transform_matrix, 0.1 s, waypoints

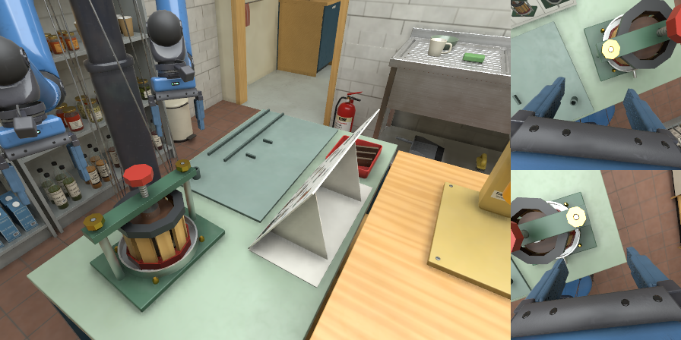R 600 -270 1065, 21 -3 -98, 22 -97 8, 94. L 526 16 1064, 23 -10 -97, -17 -98 6, 94. Base. Camera 1174 -204 1420, -66 45 -60, 57 82 -1
right matrix: 0.952 0.225 0.206 0.600 0.236 -0.971 -0.028 -0.270 0.194 0.076 -0.978 1.065; gripper: 0.094
left matrix: 0.958 -0.169 0.230 0.526 -0.149 -0.984 -0.102 0.016 0.244 0.064 -0.968 1.064; gripper: 0.094
base: 0.000 0.000 0.000

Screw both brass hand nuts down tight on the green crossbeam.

right matrix: 0.936 0.219 0.277 0.573 0.239 -0.970 -0.038 -0.283 0.261 0.101 -0.960 1.073
left matrix: 0.937 -0.175 0.302 0.501 -0.139 -0.981 -0.136 0.029 0.320 0.085 -0.943 1.072
base: 0.000 0.000 -0.001
